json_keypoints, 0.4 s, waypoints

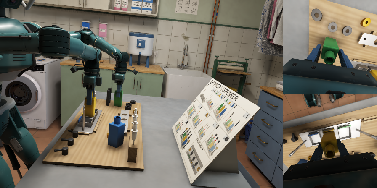R 410 -5 110, -1 0 -100, 0 100 0, 44. L 522 254 84, -1 0 -100, -2 -100 0, 58. Base. Camera 590 -981 426, 5 96 -26, 99 -2 10
{"right": {"points": [411.6, -5.1, 230.4, 410.2, -37.0, 110.4, 410.4, 26.7, 110.4]}, "left": {"points": [523.1, 254.0, 203.7, 521.6, 214.4, 83.8, 523.3, 292.8, 83.6]}, "base": [0.0, 0.0, 0.000]}

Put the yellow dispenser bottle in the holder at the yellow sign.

{"right": {"points": [411.6, -5.6, 213.1, 410.4, -32.5, 93.1, 410.5, 21.4, 93.2]}, "left": {"points": [523.0, 253.9, 203.8, 521.5, 214.3, 83.9, 523.2, 292.7, 83.6]}, "base": [0.0, 0.1, 0.000]}
